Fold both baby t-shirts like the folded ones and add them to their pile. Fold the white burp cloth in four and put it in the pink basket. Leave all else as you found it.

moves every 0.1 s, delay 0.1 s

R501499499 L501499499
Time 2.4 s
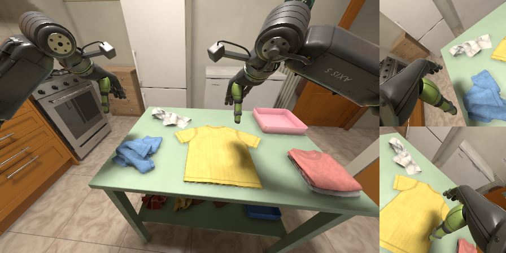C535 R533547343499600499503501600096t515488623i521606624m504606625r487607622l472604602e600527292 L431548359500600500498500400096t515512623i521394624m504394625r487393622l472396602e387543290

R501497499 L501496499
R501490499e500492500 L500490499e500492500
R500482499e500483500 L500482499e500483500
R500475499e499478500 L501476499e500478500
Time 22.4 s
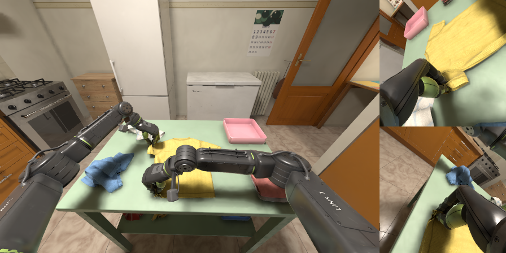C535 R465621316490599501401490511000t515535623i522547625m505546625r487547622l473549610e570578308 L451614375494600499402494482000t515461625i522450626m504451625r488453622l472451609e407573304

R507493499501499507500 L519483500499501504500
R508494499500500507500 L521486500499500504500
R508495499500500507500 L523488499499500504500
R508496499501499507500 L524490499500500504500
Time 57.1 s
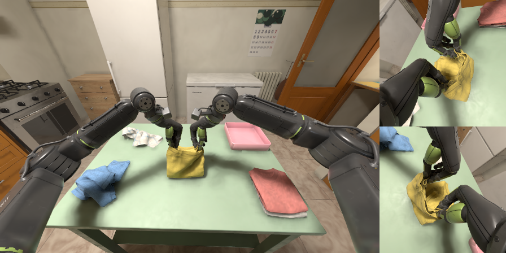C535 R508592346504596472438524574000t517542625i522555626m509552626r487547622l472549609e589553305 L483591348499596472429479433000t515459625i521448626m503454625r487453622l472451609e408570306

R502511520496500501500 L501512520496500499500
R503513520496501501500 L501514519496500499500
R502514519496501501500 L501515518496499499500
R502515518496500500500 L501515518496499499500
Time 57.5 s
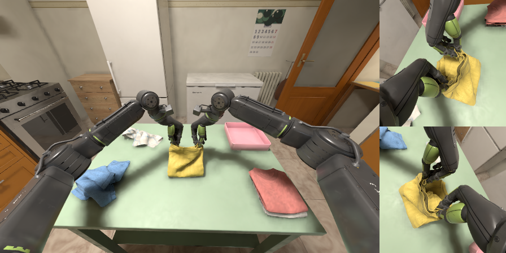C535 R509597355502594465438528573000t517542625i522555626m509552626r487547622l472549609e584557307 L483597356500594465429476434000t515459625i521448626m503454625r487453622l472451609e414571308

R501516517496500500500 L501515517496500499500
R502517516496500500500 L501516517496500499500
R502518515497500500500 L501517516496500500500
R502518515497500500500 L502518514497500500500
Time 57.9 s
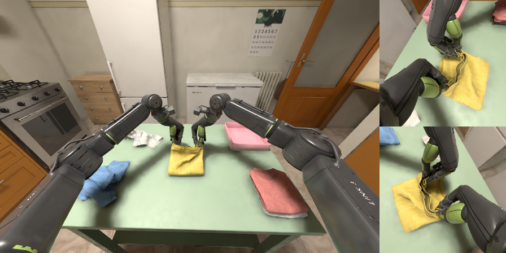C536 R510604362502591459438533571000t517542625i522555626m509552626r487547622l472549609e577560309 L483604364502591459429472436000t515459625i521448626m503453625r487453622l472451609e421572310

R501518514497500499500 L502518513497500500500
R501519512497500499500 L501519512497499500500
R501516509497500500500 L501515510498499500500
R501511506498500500500 L501511506499500500500
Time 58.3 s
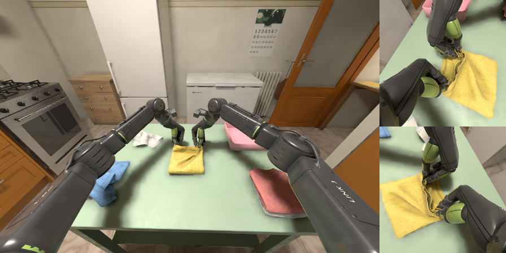C536 R510613368502589454438537569000t517542625i522555626m509552626r487547622l472549609e568563311 L484613370502589454429469437000t515459625i521448626m503453625r487453622l472451609e429573312

R501505502 L501504502
L500500499500500500500
hold
L500499499
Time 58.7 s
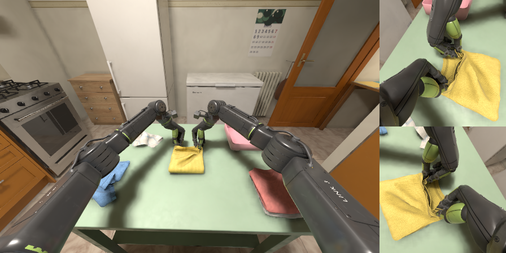C536 R510615370502588453438538568000t517542625i522555626m509552626r487547622l472549609e564565311 L484615371502588453429469437000t515459625i521448626m503453625r487453622l472451609e432573313

hold
hold
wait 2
R500498498 L500498498
R499498498
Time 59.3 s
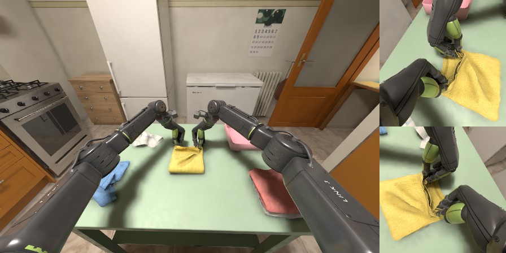C536 R510615370502588453438538569000t517542625i522555626m509552626r487547622l472549609e565565311 L484615371502588453429469437000t515459625i521448626m503453625r487453622l472451609e432573313

hold
hold
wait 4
R500499500t504541476i497476488 L500499500t505459476i497526487l500499500
R500500501t502528485i498486493m496493495r500505501l499505501 L500500501t503472486i498516493m502502497r500494500l499495501
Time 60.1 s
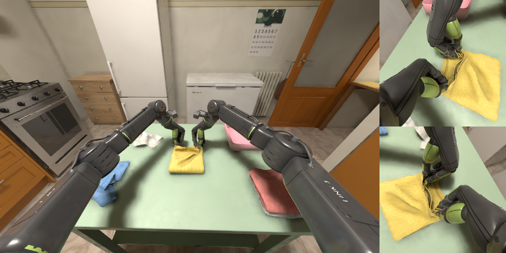C536 R510615370502588453438538569000t517542625i522555626m509552626r487547622l472549609e564564311 L484615371502588453429469437000t515459625i521448626m503453625r487453622l472451609e432573313

R500500502t499503496i499501498m496505498r500510500l499514501 L500500502t501496496i499499498m501490500r500490500l499485501
R499500502t499487499i500510499m497513499r500521502l499517501 L501500502t500512499i500488499m500485500r500479502l500482500
R499500502t499483500i498511499m499515500r500516500l501514499 L501499502t500517500i501486499m501482500r500485500l501488500
R500500502t499482501i499512500m499512501r500508499l501507499 L501499502t499518501i501487499m501486500r500491499l501494499
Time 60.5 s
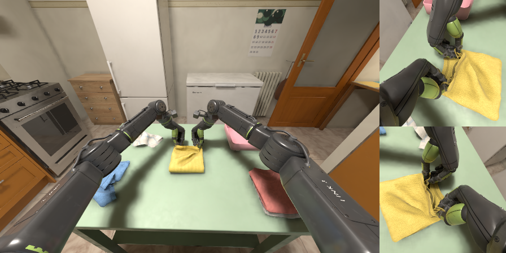C536 R510615371502588453438538569001t516541623i522558625m505556624r487557622l471561610e562564312 L484615372502588453429469437000t516459623i520443626m504445625r487443622l471439610e434572313

R500500502t500492501i499505501m500505501r500502498l501504499 L500500502t500508501i500495500m501494500r500498499l501497499
R499500502t500499500i500501500m500501500 L501500502t500501501
R500499504501500500500i500498500m500499500r500501500 L500499504502500500500i500502500
R501498507503500500500t500502500 L500498506504500500500
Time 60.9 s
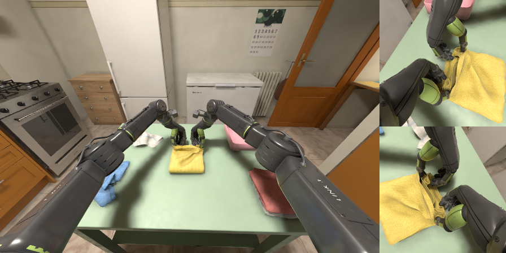C536 R509616372502588453438538569027t515525624i521568626m504567626r487566621l472569609e559564312 L484616374502588453429469437027t515475624i521432625m504433625r487434622l473432609e436571314

R501496510506500500500r500497500l500496500 L499496510506500500500i500501500
R502495512508500500500t500506499i500498499m500499499r500495500l500495500 L500495512507500501500
R503492512511500501500t500500501i501500500m501500500r500501500l500501500 L500492512510500501500
R504489509512499501500t500499500m500501500l500503500e519496498 L500490510512501500500
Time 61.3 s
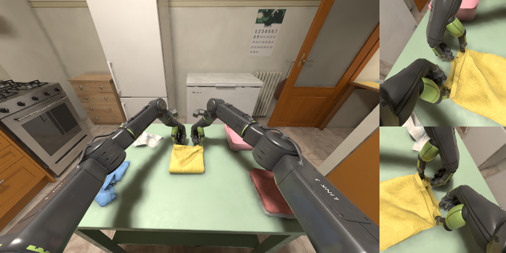C536 R510615377502592460438533571023t515528624i521566625m504566625r487564621l472566609e558563312 L484615379502592460429473435025t515473625i521434625m504433625r487433622l473432609e438569314

R505485504512497501500i500501501m500501501e524495497 L498486505512502500500
R506482499511496502500t500499500e526496497 L497483501511503500500
R506482497509496502500e523496496 L496482499509503500500
R506481497507497501500 L496481499508502499500
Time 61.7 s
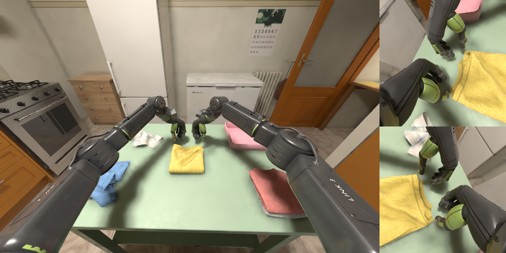C536 R512610381501597476435519573024t515527624i521566626m504567626r487567621l472569609e568562311 L483610383501597476427484433024t515473625i521434625m504433625r487433622l473432609e431570313

R505481498506497501500 L496481499507502499500e487495498
R504481498506497501500 L496482499506502500500e490493499
R503485498505497501500 L497485498504502500500e494495499
R503489498503498501500 L498489498503501500500e496497499
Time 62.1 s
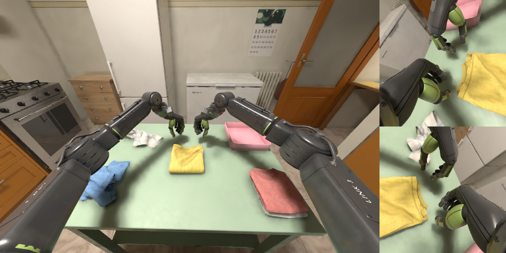C536 R514602381501599486431510571024t515527624i521566626m504567626r487567621l472569609e575559310 L482602383500599487425492435024t515473625i521434625m504433625r487433622l473432609e425568312

R502494499 L498494499
R501498499501500500500 L499497499
hold
hold
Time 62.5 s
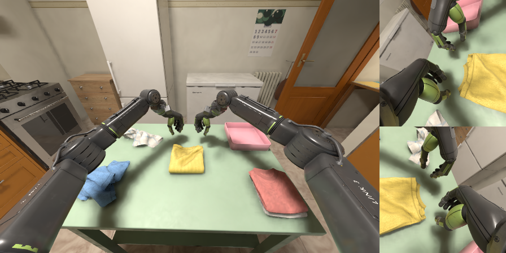C536 R514600381500599489429508570024t515527624i521566626m504567626r487567621l472569609e577558309 L481600383500599489424493435024t515473625i521434625m504433625r487433622l473432609e423568312

R508495496500501500500 L503499491501497500500t500506499i500494500m500494500r500494500l500494500
R518491493501503500500 L506499483501493500500
R528486489502504500500 L508499476502489501500t500505500
R534483485502505500500 L510499471503485501500
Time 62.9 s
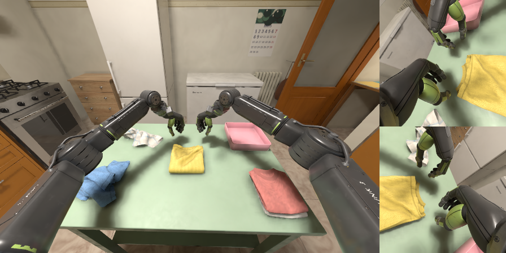C536 R518598380500600490431507572024t515527624i521566626m504567626r487567621l472569609e581558308 L482600380501600490428494431032t515477624i521429625m504429625r487429622l473427609e420569310

R537482481503505500500 L510500469503483501500
R537483480503505500500 L510500469502483500500
R535484479502505500500e534492477 L510501471502484500500
R534484478502505500500 L509501472502484501500
